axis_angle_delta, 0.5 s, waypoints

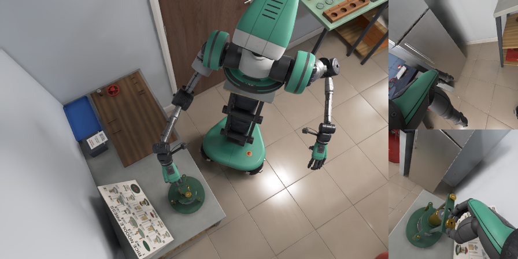R 617 -204 286, 0 -1 -100, 76 65 -1, 20, tips 15 29 125, 24 63 125, 6 64 125, -10 43 56, -22 42 51. L 226 441 121, -1 -1 -100, -98 -18 2, 96, tips 15 12 123, 21 -101 126, 4 -106 126, -13 -107 122, -28 -104 102. Base. Camera 837 48 1609, -35 -18 -92, -35 94 -5

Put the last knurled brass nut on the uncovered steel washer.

right position: 0.0 0.1 -0.5; rotation: -0.01 -0.01 -1.00 16.4; gripper: 0.5; thumb: 0.2 1.4 -0.4; index: -0.2 -0.8 -0.3; middle: 0.0 -0.5 -0.2; ring: 0.0 0.0 0.0; little: 0.1 -0.1 0.1
left position: 0.0 0.0 0.0; thumb: 0.0 0.0 0.0; index: 0.0 -0.4 -0.1; middle: 0.0 0.0 0.0; little: 0.0 0.0 0.0
base: 0.0 0.0 0.0
